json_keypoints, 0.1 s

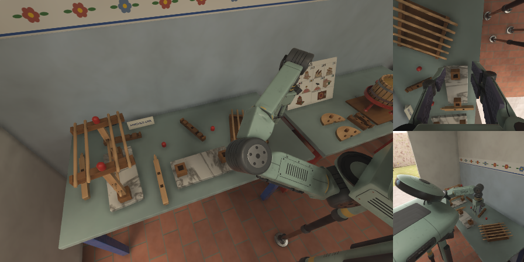R 560 -74 1052, 3 7 -100, -92 40 0, 50. Base. Camera 349 509 1590, 49 -41 -76, -64 -77 0
{"arm": {"points": [557.1, -83.0, 1171.2, 592.1, -88.2, 1051.4, 528.1, -60.7, 1051.7]}, "base": [0.0, 0.0, 0.000]}

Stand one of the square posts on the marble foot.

{"arm": {"points": [579.3, -36.3, 1163.1, 615.9, -33.8, 1043.6, 548.6, -16.0, 1043.7]}, "base": [0.0, 0.2, 0.000]}
